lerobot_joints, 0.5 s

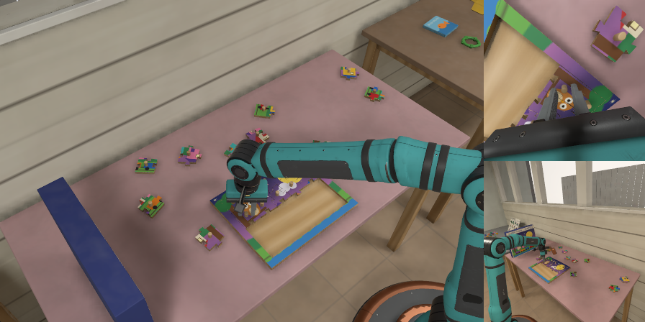R joints -34 8 108 0 64 65, 592 361 37, 0 0 -100, 50 86 0, 26. Camera -29 746 1099, 56 -33 -76, -51 -86 0
{"j1.pos": -34.2, "j2.pos": 7.9, "j3.pos": 108.0, "j4.pos": -0.1, "j5.pos": 64.0, "j6.pos": 64.5, "grip.pos": 24}

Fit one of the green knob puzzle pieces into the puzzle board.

{"j1.pos": -24.0, "j2.pos": 7.2, "j3.pos": 105.2, "j4.pos": 0.0, "j5.pos": 67.6, "j6.pos": 40.3, "grip.pos": 24}
